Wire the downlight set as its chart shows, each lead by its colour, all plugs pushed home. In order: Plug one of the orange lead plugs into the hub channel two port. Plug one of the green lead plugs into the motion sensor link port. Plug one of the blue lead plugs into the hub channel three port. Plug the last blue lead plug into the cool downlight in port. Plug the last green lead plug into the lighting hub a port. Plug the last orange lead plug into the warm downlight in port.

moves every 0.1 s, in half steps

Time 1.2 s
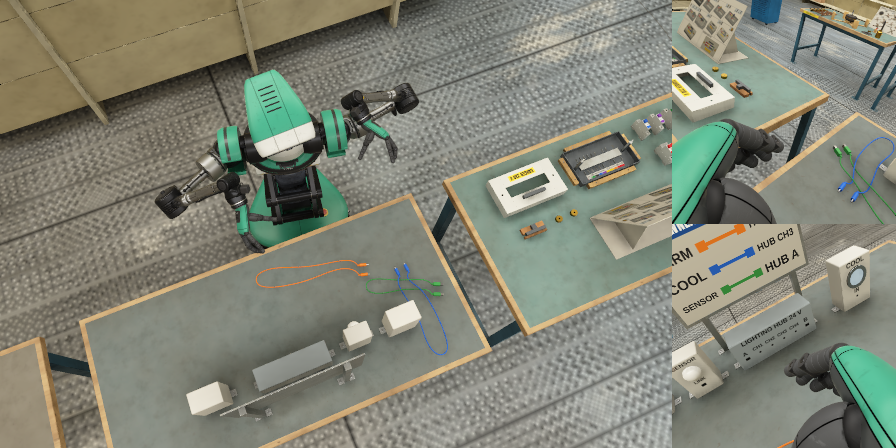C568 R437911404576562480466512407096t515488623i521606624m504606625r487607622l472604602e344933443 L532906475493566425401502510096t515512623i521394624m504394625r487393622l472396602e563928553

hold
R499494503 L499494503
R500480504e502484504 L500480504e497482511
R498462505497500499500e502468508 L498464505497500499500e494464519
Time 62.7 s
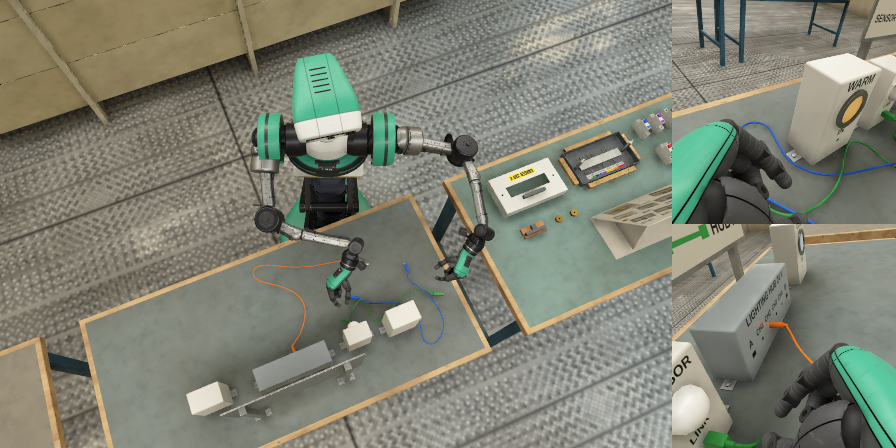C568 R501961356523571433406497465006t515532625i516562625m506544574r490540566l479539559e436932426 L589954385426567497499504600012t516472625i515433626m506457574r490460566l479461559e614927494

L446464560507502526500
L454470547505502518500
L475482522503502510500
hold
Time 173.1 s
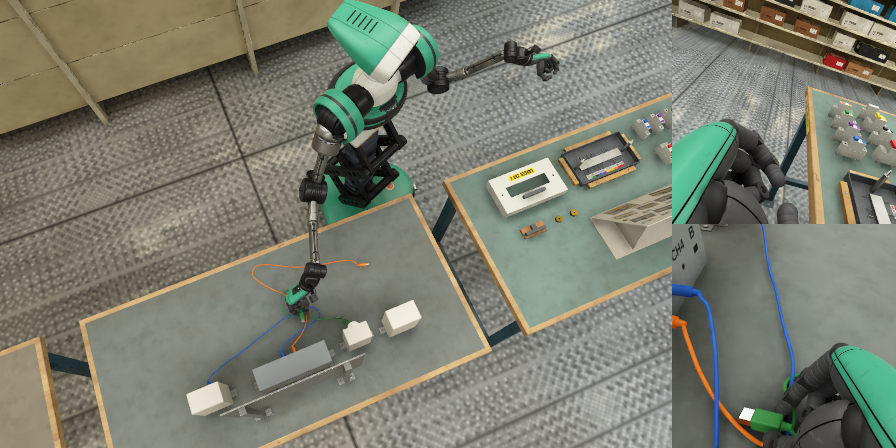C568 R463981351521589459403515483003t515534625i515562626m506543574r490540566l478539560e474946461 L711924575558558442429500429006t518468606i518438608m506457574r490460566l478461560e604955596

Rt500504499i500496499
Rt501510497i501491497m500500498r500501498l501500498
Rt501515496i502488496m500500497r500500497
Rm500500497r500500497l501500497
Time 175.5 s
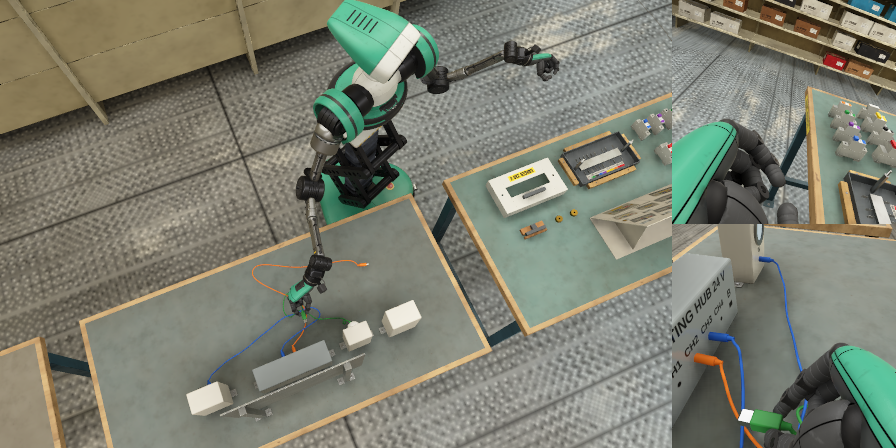C568 R466968348514583446404499473002t515535624i516560626m506545563r490543556l478542551e471946463 L711924575558558442429500429006t518468606i518438608m506457574r490460566l478461560e604955596

R514538488475488513500
R510530493484492508500
R504512498493496504500
hold
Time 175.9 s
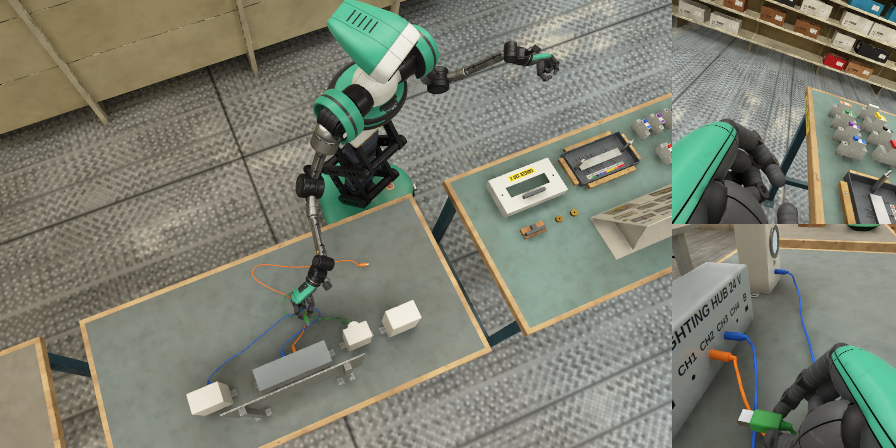C568 R467972346513578439405491469002t515535624i516560626m506545563r490543556l478542551e470949468 L711924575558558442429500429006t518468606i518438608m506457574r490460566l478461560e604955596

hold
hold
R500500500
R507500487t502514495i502486495
R518502461t502515495i502485495
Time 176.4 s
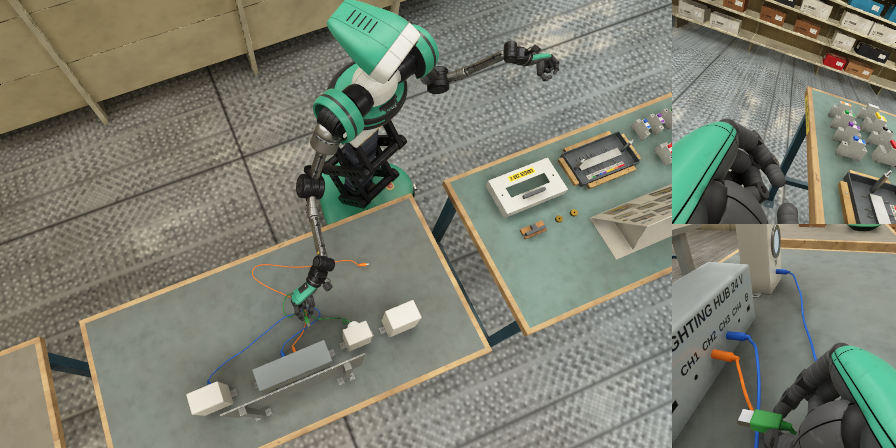C568 R468972345513578439405491469002t515535624i516560626m506545563r490543556l478542551e471949467 L711924575558558442429500429006t518468606i518438608m506457574r490460566l478461560e604955596

R526502441
R528502433
R522502448
R511500474
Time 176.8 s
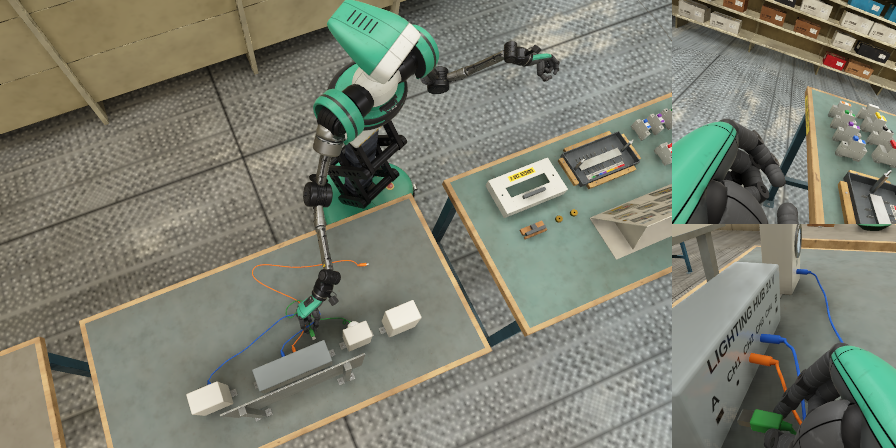C568 R473973333513578439405491469002t515535624i516560626m507545563r490543556l478542551e478943456 L711924575558558442429500429006t518468606i518438608m506457574r490460566l478461560e604955596

hold
R501498502
hold
hold
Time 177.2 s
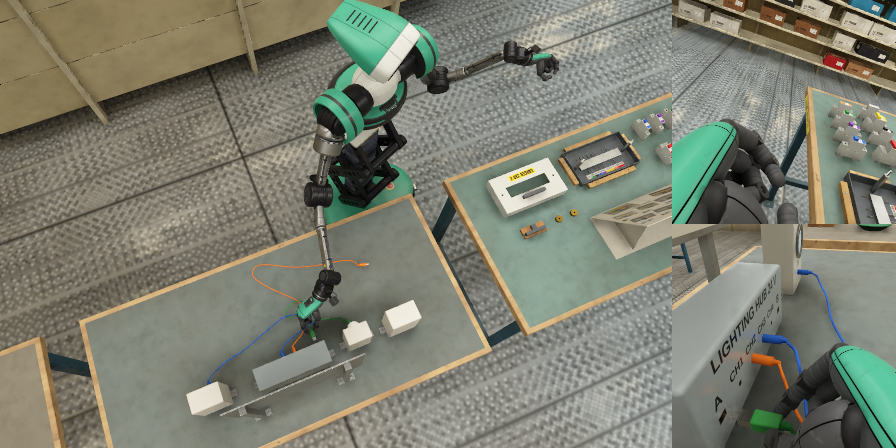C568 R473973333513578439405491469002t515535624i516560626m507545563r490543556l478542551e479943455 L711924575558558442429500429006t518468606i518438608m506457574r490460566l478461560e604955596

R505506488497498504500
R509510479496498505500
R508506485
hold
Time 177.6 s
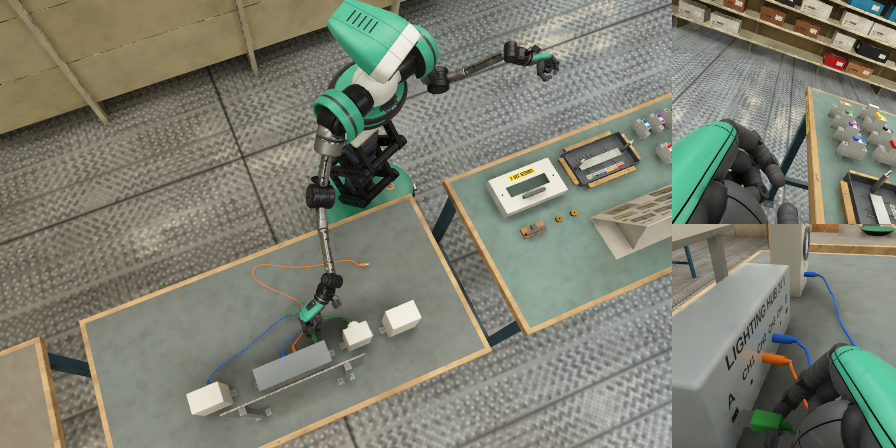C568 R475975330512577438406489468002t515535624i516560626m507545563r490543556l478542551e481941453 L711924575558558442429500429006t518468606i518438608m506457574r490460566l478461560e604955596

R500500500
R500500500
hold
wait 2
R499500498498498501500
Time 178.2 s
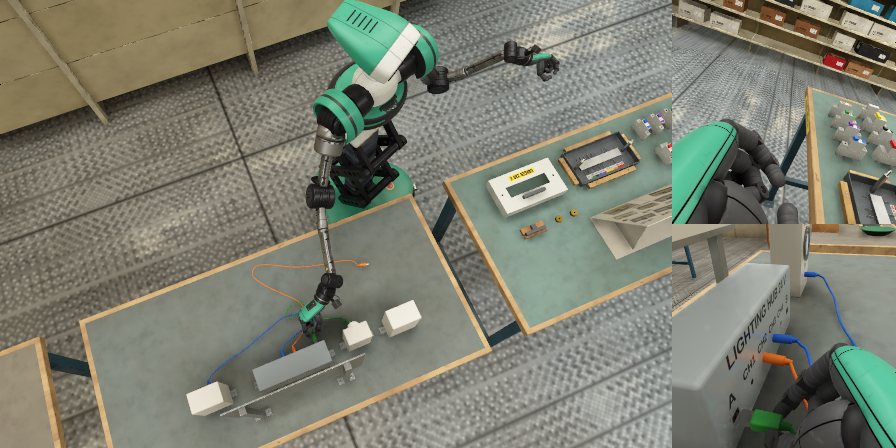C568 R475975330512577438406489468002t515535624i516560626m507545563r490543556l478542551e481941453 L711924575558558442429500429006t518468606i518438608m506457574r490460566l478461560e604955596

R501500497
R502500495
R503498492
R504498491
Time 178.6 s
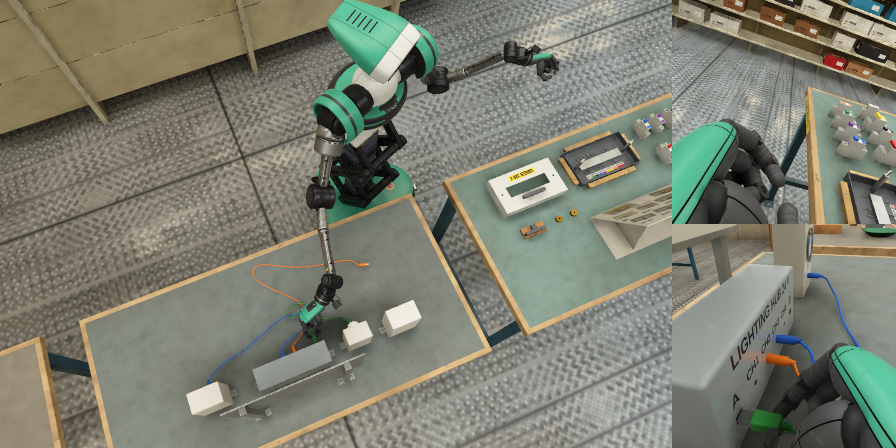C568 R475975329512577437406488467002t515535624i516560626m507545563r490543556l478542551e481941453 L711924575558558442429500429006t518468606i518438608m506457574r490460566l478461560e604955596

R504498491
R506498490
R506498490
hold
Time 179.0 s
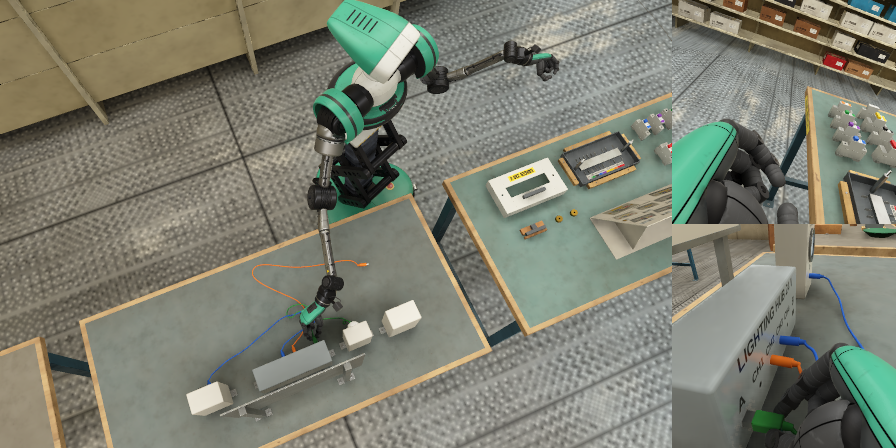C568 R475974328512577437406488468002t514536624i515560626m507545563r490543556l478542551e483939451 L711924575558557442429500429006t518468606i518438608m506457574r490460566l478461560e604955596

hold
hold
R504504495497500495500
R503504494495500491500
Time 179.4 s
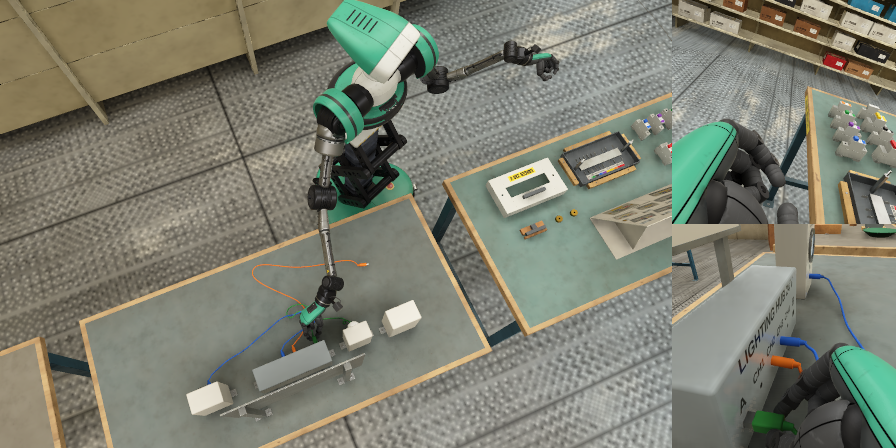C568 R475974328513576437406489468002t513536624i515560626m507545563r490543556l478542551e483939451 L711924575558557442429500429006t518468606i518438608m506457574r490460566l478461560e604955596

R505504493496500493500
R504502491
R505500493
hold
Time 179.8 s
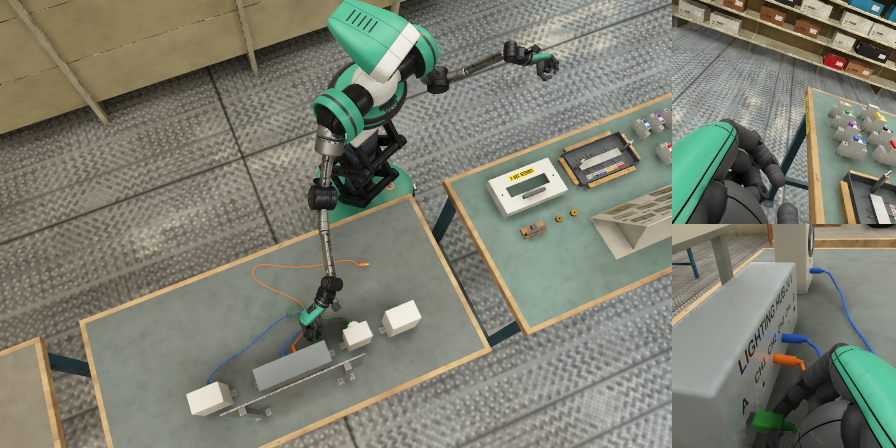C568 R476975327514575436405491469002t513536624i515560626m507545563r490543556l478542551e483939451 L711924575558557442429500429006t518468606i518438608m506457574r490460566l478461560e604955596

hold
R504500498t504516495i503483494
R500500500t503512496i502487495
R498500501t501504499i501495499
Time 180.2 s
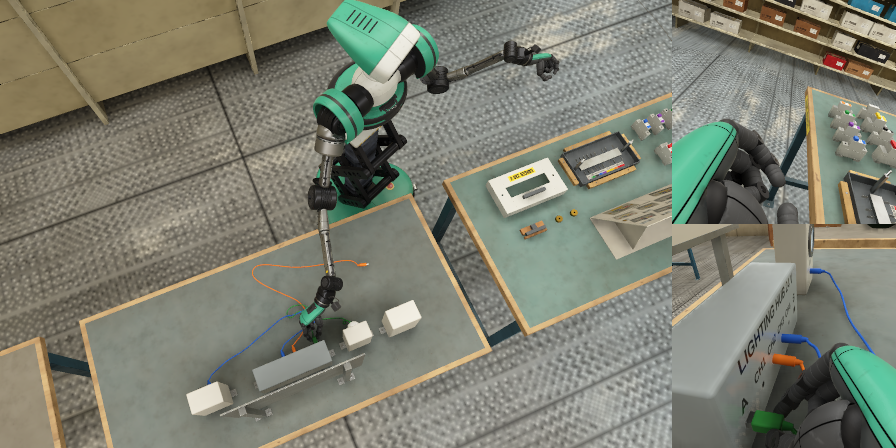C568 R476975327515575436406491468002t514535624i515560625m507545563r490543556l478542551e483939451 L711924575558558442429500429006t518468606i518438608m506457574r490460566l478461560e604955596

Rt499500500i500501500
Rt500499500i500501500
Rt500498500i500502500
Rt500498500i500502500
Rt500497500i500503500
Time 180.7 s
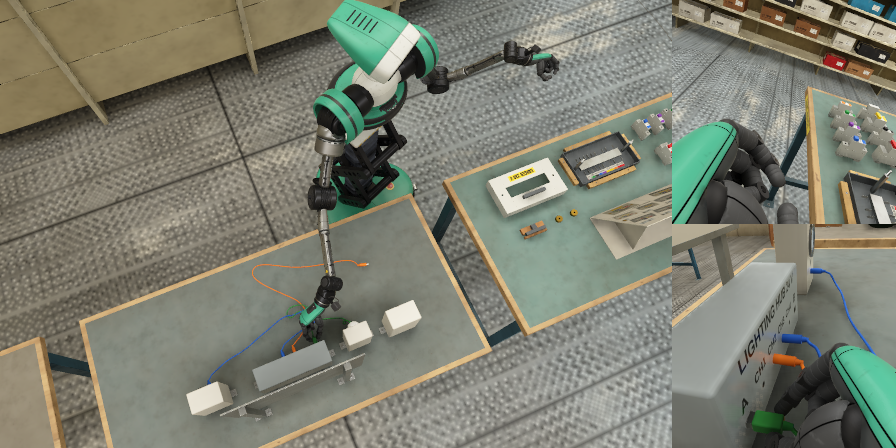C568 R476975327515575436406491468006t513533624i516563626m507545563r490543556l478542551e483939451 L711924575558558442429500429006t518468606i518438608m506457574r490460566l478461560e604955596

Rt500497500i499501500m500500502r500499502l500499501
Rt501498500r500498503l500498504
Rm500499507r500497504l500499503
R499500503t501499500m500499504r500499505l501499505
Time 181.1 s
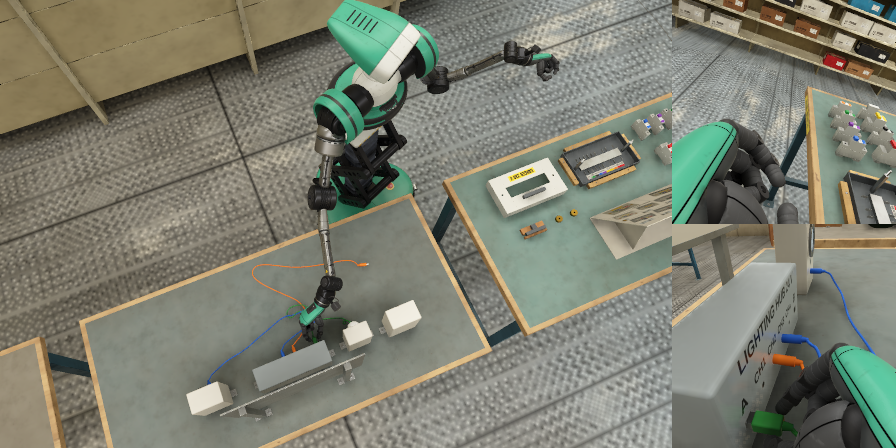C568 R475975327515575436406491468009t514530624i515565626m507544566r490541559l478540554e483939451 L711924575558558442429500429006t518468606i518438608m506457574r490460566l478461560e604955596

R495500512t501499500i500499499m500500503e483508511
R491502521m500499504r500500504l500500503
Rt501500500r500500502l500500502
R497500506r500500502l500499502
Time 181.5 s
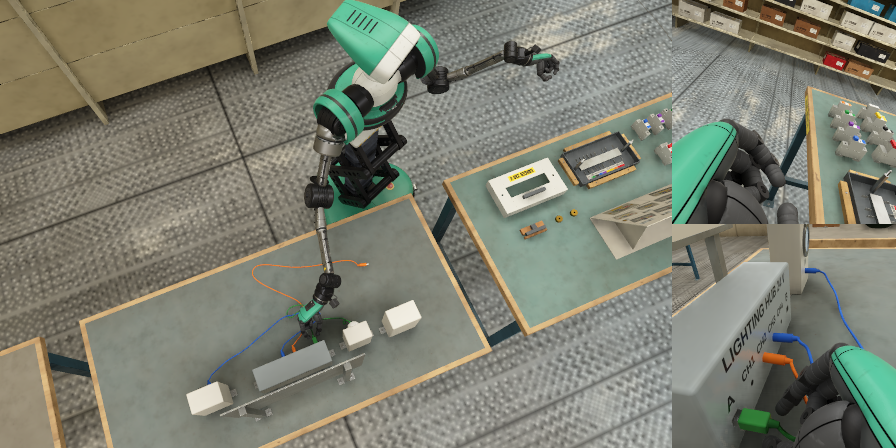C568 R474975330515575435406491468009t515530624i515564625m507542572r490541564l478540558e479942454 L711924575558558442429500429006t518468606i518438608m506457574r490460566l478461560e604955596

Rm500501502r500500502l500500501
Rt500503500i500498500m499501502l501500501
Rt500505500i500496500
Rt500505500
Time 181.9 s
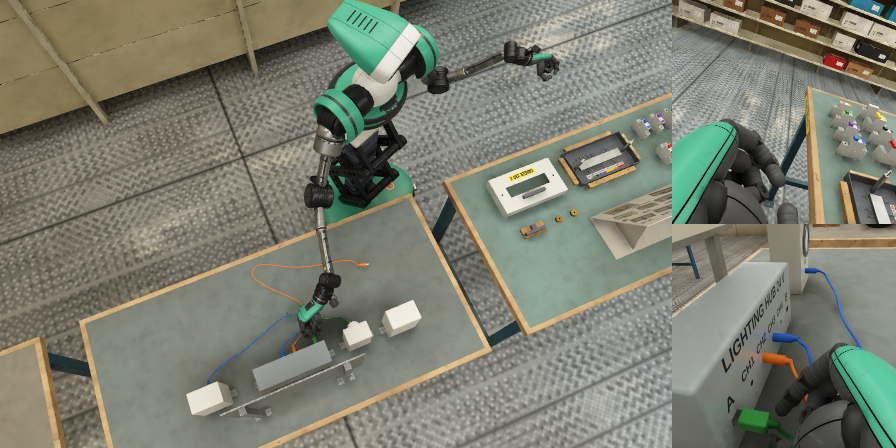C568 R474975330515575436406491468006t515532625i515563625m506543574r490541566l479539559e479942454 L711924575558558442429500429006t518468606i518438608m506457574r490460566l478461560e604955596

Rt500505500i500496500
Rt500505500i500496500
Rt500505500i501496500
Rt500505500i501496500
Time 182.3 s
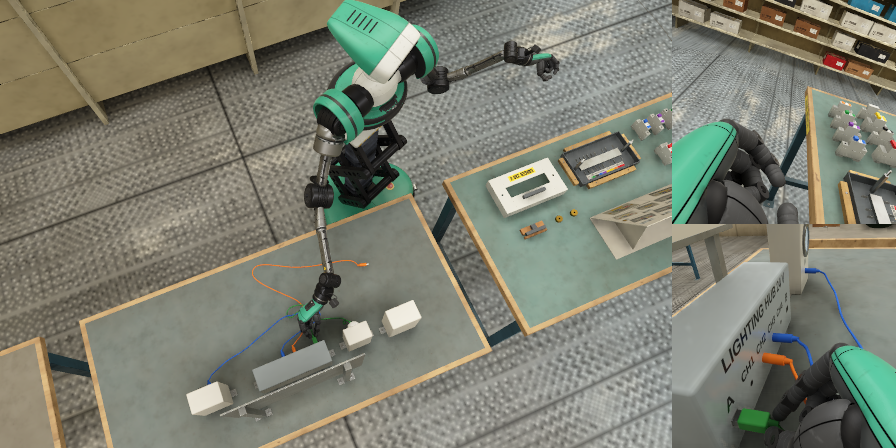C568 R474975330515575436406491468000t515538625i516558625m506543574r490541566l479539559e479942454 L711924575558558442429500429006t518468606i518438608m506457574r490460566l478461560e604955596

Rt500505500i500496500
Rt501505498i501495498r500500499
Rt501513496i502487496m501500497r500500497l500500498
Rt502518493i503483493
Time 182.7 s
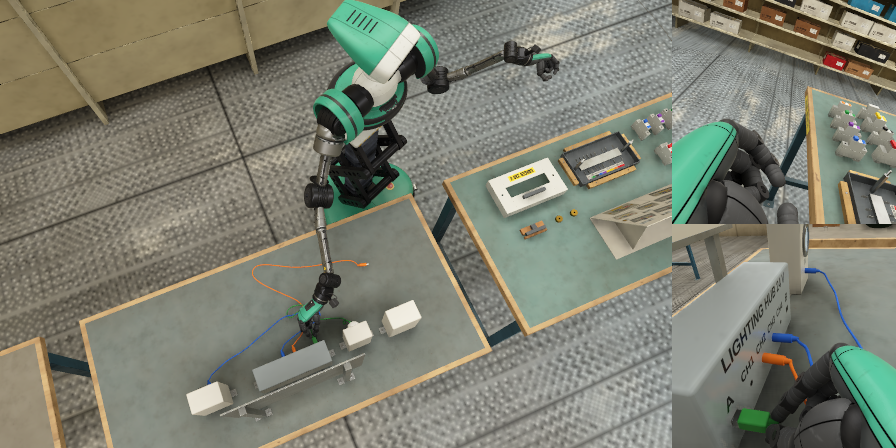C568 R474975330515575436406491468000t515540625i516556626m506543572r490541564l479539558e479942454 L711924575558558442429500429006t518468606i518438608m506457574r490460566l478461560e604955596

Rt501515495i502486495m500500497r500500497l501500497
Rt501510497i501491497m500500497r500500497
Rm500500497r500500497l500500498
Rm500500497r500500497l500500498
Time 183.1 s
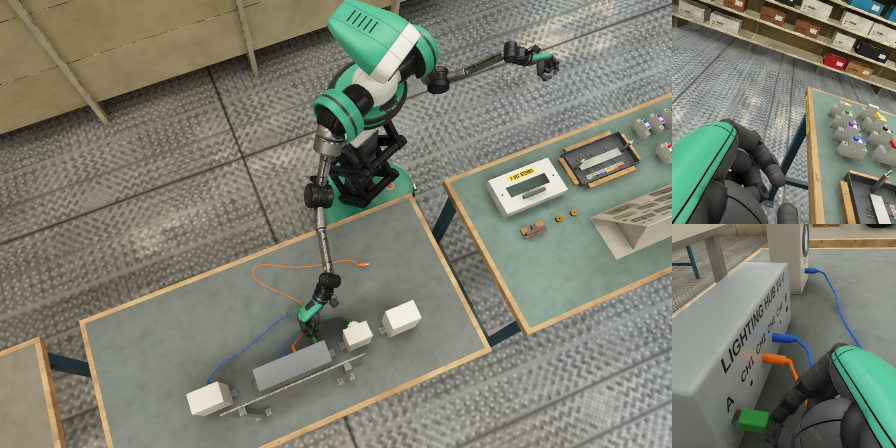C568 R474975330515575435406491468000t515540625i516556626m506543569r490540561l479540555e479942454 L711924575558558442429500429006t518468606i518438608m506457574r490460566l478461560e604955596

Rt501510497m500500497r500500497l500500498
R502500499
R505498497m500500497r500501498l500501498
R508496494
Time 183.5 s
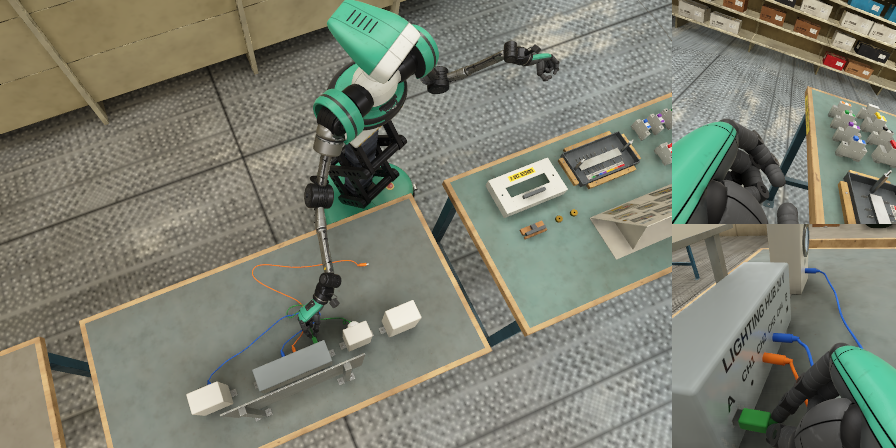C568 R474975330515575436406491468000t514540625i516556626m506544565r490541558l479540553e480941454 L711924575558558442429500429006t518468606i518438608m506457574r490460566l478461560e604955596

R509496491i502490497m500501498
R511496490t502512496i502488496m500501498r499501499l500501499
R513496486t503514495i502486495
R514498484t504515494i503484494r500501499l500501499
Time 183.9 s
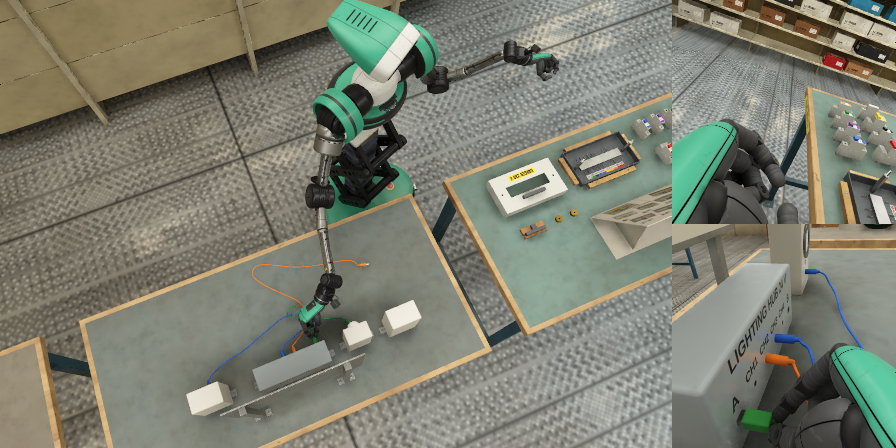C568 R475974329514575436405491469000t512541624i516557626m507545563r490542557l478541552e481941453 L711924575558557442429500429006t518468606i518438608m506457574r490460566l478461560e604955596

R516498483t504517494i503482493r500501499
Rt504518493i503481492r500501499
hold
R511500490
hold
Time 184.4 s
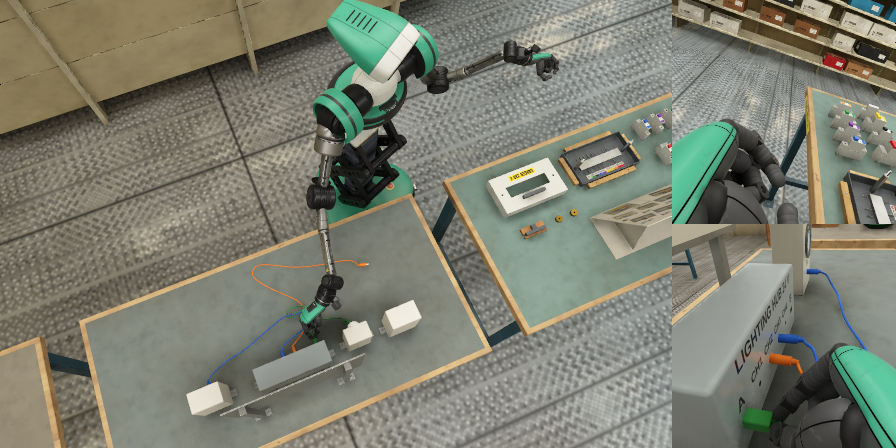C568 R476974328514575436405491469000t512542624i516557626m507545563r490543556l478542551e482940452 L711923575558557442429500429006t518468606i518438608m506457574r490460566l478461560e604955596

R509500491
R504500495
R500500500
R500500500t504511496i503486495m500500502r500499502l500499501
